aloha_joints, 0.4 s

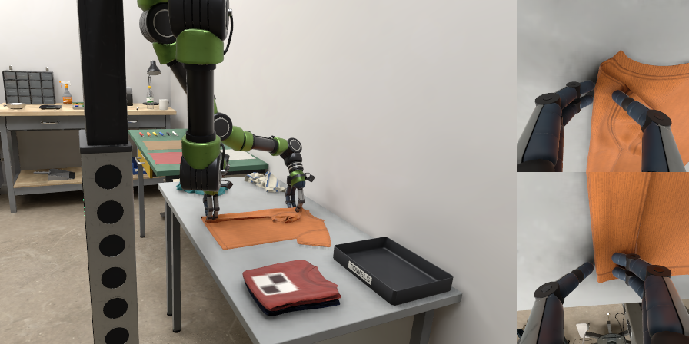R joints -65 1 85 20 -51 148, 244 199 819, 0 0 -100, -1 -100 0, 26, tips 0 -22 145, 12 21 146, -12 21 146. L joints 4 24 54 40 -83 80, 597 183 819, 0 0 -100, 0 -100 0, 26, tips 0 22 145, 12 -21 147, -12 -21 147. Torso joints 733. Base. Camera -172 -1111 1372, 41 87 -27, 91 -41 5
[0.063, 0.424, 0.944, 0.704, -1.455, 1.389, 0.20, 0.000, 0.022, 0.145, 0.012, -0.021, 0.147, -0.012, -0.021, 0.147, -1.139, 0.022, 1.490, 0.343, -0.891, 2.583, 0.21, 0.000, -0.022, 0.145, 0.012, 0.021, 0.146, -0.012, 0.021, 0.146, 0.733, 0.000, 0.000, 0.000]

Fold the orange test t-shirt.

[0.052, 0.425, 0.939, 0.702, -1.445, 1.395, 0.15, 0.000, 0.018, 0.144, 0.012, -0.016, 0.145, -0.012, -0.017, 0.145, -1.132, 0.010, 1.499, 0.351, -0.890, 2.572, 0.16, 0.000, -0.018, 0.145, 0.012, 0.018, 0.146, -0.012, 0.018, 0.146, 0.733, 0.000, 0.000, 0.000]
